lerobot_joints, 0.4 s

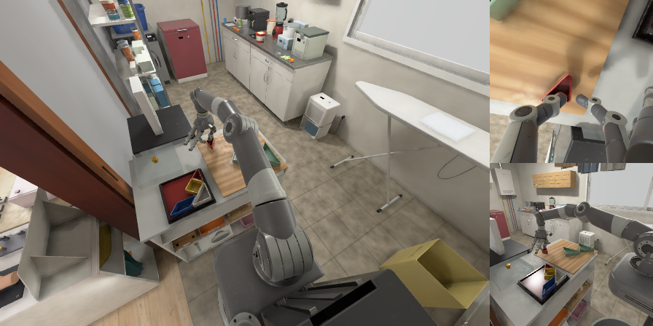R joints 9 74 37 38 -59 91 -123, 817 44 72, -2 7 -100, -31 95 7, 16, tips 0 -21 176, 30 125 157, 0 18 178, -30 125 157. Torso joints 792. Base. Camera 10 127 815, 57 -24 -78, -39 -92 0
{"j1.pos": 9.4, "j2.pos": 73.8, "j3.pos": 37.0, "j4.pos": 37.8, "j5.pos": -59.3, "j6.pos": 90.7, "j7.pos": -122.9, "grip.pos": 10, "thumb_x.pos": 0.0, "thumb_y.pos": -20.5, "thumb_z.pos": 176.2, "index_x.pos": 30.3, "index_y.pos": 124.9, "index_z.pos": 156.7, "middle_x.pos": 0.0, "middle_y.pos": 18.4, "middle_z.pos": 178.1, "ring_x.pos": -30.3, "ring_y.pos": 124.5, "ring_z.pos": 157.1, "t1.pos": 792.3, "forward.pos": 0.0, "left.pos": 0.0, "turn_left.pos": 0.0}

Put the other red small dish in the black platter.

{"j1.pos": 9.3, "j2.pos": 75.5, "j3.pos": 36.8, "j4.pos": 37.6, "j5.pos": -58.9, "j6.pos": 88.6, "j7.pos": -122.1, "grip.pos": 10, "thumb_x.pos": 0.0, "thumb_y.pos": -20.4, "thumb_z.pos": 176.3, "index_x.pos": 30.3, "index_y.pos": 124.8, "index_z.pos": 156.8, "middle_x.pos": 0.0, "middle_y.pos": 18.0, "middle_z.pos": 178.5, "ring_x.pos": -30.3, "ring_y.pos": 123.6, "ring_z.pos": 157.7, "t1.pos": 792.4, "forward.pos": 0.2, "left.pos": 0.0, "turn_left.pos": 0.0}
